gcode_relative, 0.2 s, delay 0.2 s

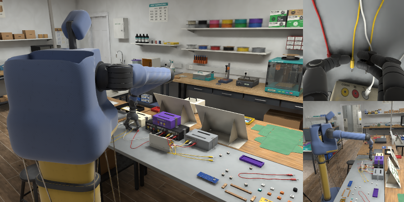R 826 -65 4, 3 8 -100, 22 97 8, 15, tips 0 -19 158, 15 18 160, -15 18 160. Base. Camera -1071 -642 890, 93 19 -30, 20 -98 -1

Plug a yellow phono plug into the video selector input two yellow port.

G91 G1 X0.9 Y-0.2 Z0.2 A0.0 B0.0 C0.0 S4.8
M100 (thumb) 0.0 2.5 0.0
M100 (index) 0.0 -2.6 0.0
M100 (middle) 0.0 -2.1 -0.1
